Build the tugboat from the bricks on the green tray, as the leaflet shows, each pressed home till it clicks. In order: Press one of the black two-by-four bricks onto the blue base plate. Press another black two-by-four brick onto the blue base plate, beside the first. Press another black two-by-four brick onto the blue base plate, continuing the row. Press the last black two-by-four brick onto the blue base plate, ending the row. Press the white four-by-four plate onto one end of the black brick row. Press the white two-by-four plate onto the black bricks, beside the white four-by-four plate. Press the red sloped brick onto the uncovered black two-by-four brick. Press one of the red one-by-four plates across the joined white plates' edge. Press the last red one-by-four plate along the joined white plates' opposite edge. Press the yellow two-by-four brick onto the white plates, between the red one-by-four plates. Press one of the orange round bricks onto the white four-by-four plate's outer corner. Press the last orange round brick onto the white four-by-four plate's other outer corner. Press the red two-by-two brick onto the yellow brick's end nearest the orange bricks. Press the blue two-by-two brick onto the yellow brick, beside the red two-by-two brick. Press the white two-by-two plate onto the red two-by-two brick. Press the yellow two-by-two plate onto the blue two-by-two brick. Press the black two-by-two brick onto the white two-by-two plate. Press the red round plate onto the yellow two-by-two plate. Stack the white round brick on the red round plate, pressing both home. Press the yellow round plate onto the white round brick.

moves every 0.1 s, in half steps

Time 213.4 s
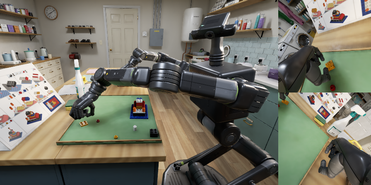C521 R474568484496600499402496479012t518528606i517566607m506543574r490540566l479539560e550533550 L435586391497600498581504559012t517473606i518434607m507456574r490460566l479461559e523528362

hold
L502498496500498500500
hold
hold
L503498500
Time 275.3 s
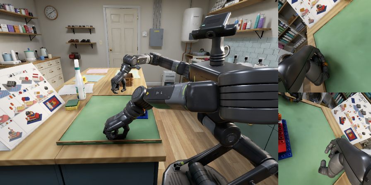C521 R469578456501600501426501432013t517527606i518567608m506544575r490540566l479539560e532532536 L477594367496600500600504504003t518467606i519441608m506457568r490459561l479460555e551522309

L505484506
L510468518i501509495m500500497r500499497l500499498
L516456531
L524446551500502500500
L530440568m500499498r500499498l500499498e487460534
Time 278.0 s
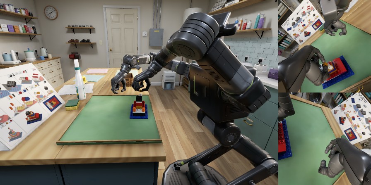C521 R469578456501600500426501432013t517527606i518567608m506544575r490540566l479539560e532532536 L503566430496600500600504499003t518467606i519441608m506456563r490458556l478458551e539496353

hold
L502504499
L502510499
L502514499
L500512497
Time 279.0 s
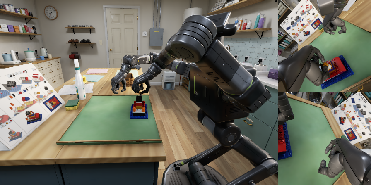C521 R469578456501600500426501432013t517527606i518567608m506544575r490540566l479539560e532532536 L502569430496600500600504499003t518467606i519441608m506456563r490458556l478458551e538497353

L506500501
L506498501
L500498500
hold
L502500496
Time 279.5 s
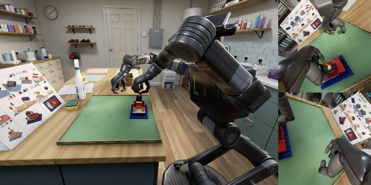C521 R469578456501600500426501432013t517527606i518567608m506544575r490540566l479539560e532532536 L502569430496600500600504499003t518467606i519441608m506456563r490458556l478458551e538498354

L505502496
L505506496
hold
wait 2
L502506496
L502508496
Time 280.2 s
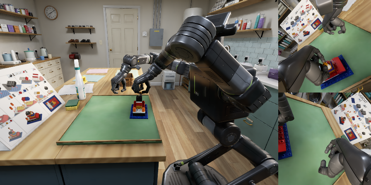C521 R469578456501600500426501432013t517527606i518567608m506544575r490540566l479539560e532532536 L502569430496600501600504499003t518467606i519441608m506456563r490458556l478458551e538498354

L502510496
L503510497
L503510497
hold
hold
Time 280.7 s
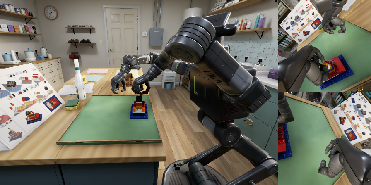C521 R469578456501600500426501432013t517527606i518567608m506544575r490540566l479539560e532532536 L502570430496600501600504499003t518466605i519442607m506456563r490458556l478458551e538498354

Lt502493498m500499500r499499500
hold
hold
L503506497
L503508497
L503510497
L504512499
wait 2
R507496499 L503508497t501495498i501507497
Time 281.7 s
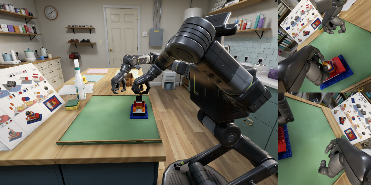C521 R469578456501600500426501432013t517527606i518567608m506544575r490540566l479539560e532532536 L502570430495600501600505499003t519466605i519441607m506455563r490457556l478458551e538498354

R513494500 L503504497t500498499i500503499
R518492500 L504502499t500501500i500499500
R521492501 L503498497t500502500i500499500e504494505
R523492499 L503492497t500503500i500498500
R524490501 L503486497t500503500i500498500
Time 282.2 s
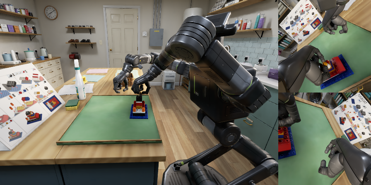C521 R473577456500600500426501433013t517527606i518567608m506544575r490540566l479539560e534532538 L502570430496600500600504499006t519468605i518440607m506455563r490457556l478458551e538497354

R521492501 L504478499t500504500i500496500m500500501
R517492499 L503474497t499503501i499496501m500501505r500501502l500501501
R512496498 L502480499m500502507r500502506l501502505
Li499498501m500501508r500501505l500501504
Ll501501506
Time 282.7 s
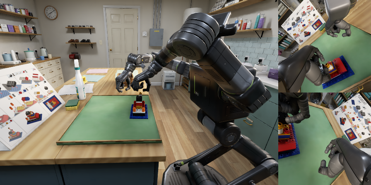C521 R476576457500600500426501432013t517527606i518567608m506544575r490540566l479539560e536532539 L503566430496600500600504499011t518472606i517435608m506457570r490459561l478460554e539496353

R502498499 Lm500500504r501502503
Lr501502504l501501504
L497500497r500501503l500500502
L488502495l500500501
L485504494r500499501
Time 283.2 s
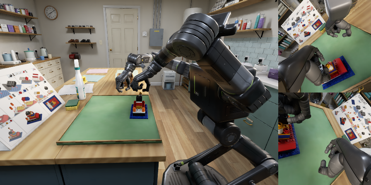C521 R476576457501600500426501432013t517527606i518567608m506544575r490540566l479539560e536532539 L501566429496600500600504499011t518472606i517434608m506457574r490460565l479461559e539497353

L491506495
L499506498
L502506499
L504506499
L503506497t500500501
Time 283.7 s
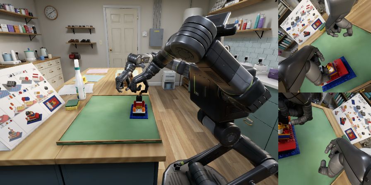C521 R476576457501600500426501432013t517527606i518567608m506544575r490540566l479539560e536532539 L500568429496600500600504499011t518472606i517434608m506457574r491460566l479461559e538498353

L503506497
L503508497t499501501
L505510496t499501502
L505512496
Lt500501502
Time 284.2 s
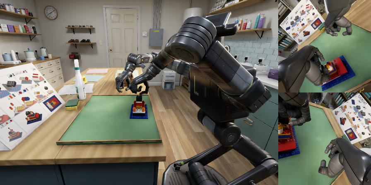C521 R476576457501600500426501432013t517527606i518567608m506544575r490540566l479539560e536532539 L501569429496600501600504499011t517472606i517434608m506457574r491460566l479461559e538498353

hold
hold
L500498497
L500494497
L497490497
L496486498t500501501
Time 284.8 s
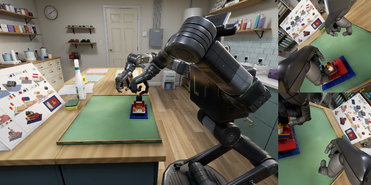C521 R476576457501600500426501432013t517527606i518567608m506544575r490540566l479539560e536532539 L500569429496600500600504499012t517473607i517434608m506457574r491460566l479461559e538498353

L493488501
L490494503
L493500504t501499500
L496502501t501499499
L500506500e501498507
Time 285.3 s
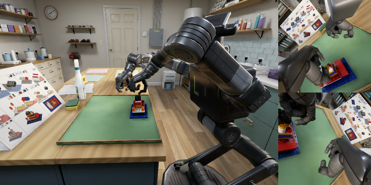C521 R476576457501600500426501432013t517527606i518567608m506544575r490540566l479539560e536532539 L498568430496600500600504499013t517474607i517434608m506457574r491460566l479461559e538498353

L502510499t501498499
L502510499
L500512497
hold
hold
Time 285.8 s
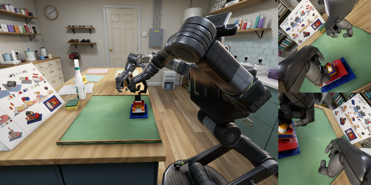C521 R476575457500600500426501432013t517527606i518567608m506544575r490540566l479539560e536532539 L499569430496600501600504498012t517472605i517434608m506457574r491460566l479461559e538498354

Lt501499502
hold
hold
L500508497t502499503
L503508497
